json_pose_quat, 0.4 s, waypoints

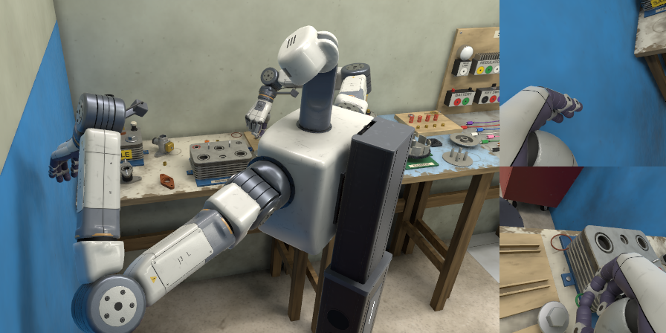R 465 -422 83, 0 0 -100, -10 99 0, 0, tips 18 43 105, 19 54 107, 6 44 66, -10 42 58, -22 41 53. L 366 389 339, 0 0 -100, -100 4 0, 96, tips 15 12 123, 21 -106 124, 4 -106 125, -13 -107 122, -28 -104 102. Base. Camera -361 863 879, 48 -71 -52, -82 -58 3
{"right": {"position": [0.465, -0.422, 0.083], "rotation": [0.001, -0.051, 0.999, 0.002], "gripper": 0.000, "thumb": [0.018, 0.043, 0.105], "index": [0.019, 0.054, 0.107], "middle": [0.006, 0.044, 0.066], "ring": [-0.010, 0.042, 0.058], "little": [-0.022, 0.041, 0.053]}, "left": {"position": [0.366, 0.389, 0.339], "rotation": [0.000, 0.692, -0.722, 0.002], "gripper": 0.096, "thumb": [0.015, 0.012, 0.123], "index": [0.021, -0.106, 0.124], "middle": [0.004, -0.106, 0.125], "ring": [-0.013, -0.107, 0.122], "little": [-0.028, -0.104, 0.102]}, "base": [0.000, 0.000, 0.000]}

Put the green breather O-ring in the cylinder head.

{"right": {"position": [0.509, -0.356, 0.092], "rotation": [-0.001, -0.086, 0.996, 0.001], "thumb": [0.018, 0.045, 0.104], "index": [0.019, 0.053, 0.106], "middle": [0.006, 0.044, 0.065], "little": [-0.021, 0.040, 0.053]}}
